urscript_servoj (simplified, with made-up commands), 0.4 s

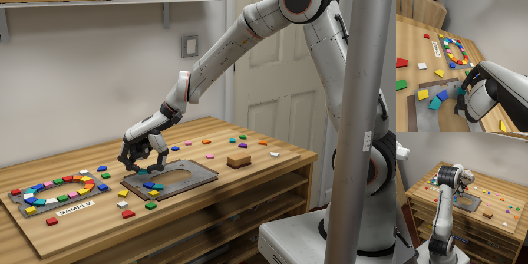R joints -28 20 110 44 30 -83, 546 364 37, 0 1 -100, 48 88 1, 7, tips 25 47 154, 25 87 156, 9 64 89, -14 61 80, -31 60 72. Torso joints 447. Base. Camera -536 608 550, 88 -34 -33, -36 -93 -1
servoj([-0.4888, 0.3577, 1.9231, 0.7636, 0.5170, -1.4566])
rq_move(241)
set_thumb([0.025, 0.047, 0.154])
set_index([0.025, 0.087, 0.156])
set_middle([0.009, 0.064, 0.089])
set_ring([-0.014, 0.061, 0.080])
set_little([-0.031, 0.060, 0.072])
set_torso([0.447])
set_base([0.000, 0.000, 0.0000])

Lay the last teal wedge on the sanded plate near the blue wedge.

servoj([-0.4900, 0.3662, 1.9302, 0.7731, 0.4904, -1.4554])
rq_move(255)
set_thumb([0.026, 0.053, 0.152])
set_index([0.026, 0.081, 0.154])
set_middle([0.009, 0.064, 0.090])
set_ring([-0.014, 0.062, 0.079])
set_base([0.000, 0.000, -0.0001])
